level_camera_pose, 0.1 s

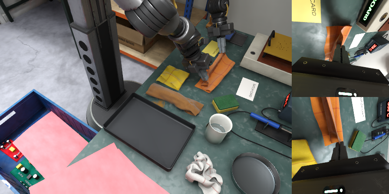R 260 662 622, 53 84 -11, 71 -51 -49, 2. L 375 655 797, 21 82 -53, 71 -50 -49, 2. Base. Camera 741, 0 79 61, 100 0 0
R565665406553584489571449451002 L594664449521582447571450451002 B500500500

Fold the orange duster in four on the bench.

R563668407553584488570448451000 L592667451523581446570448451002
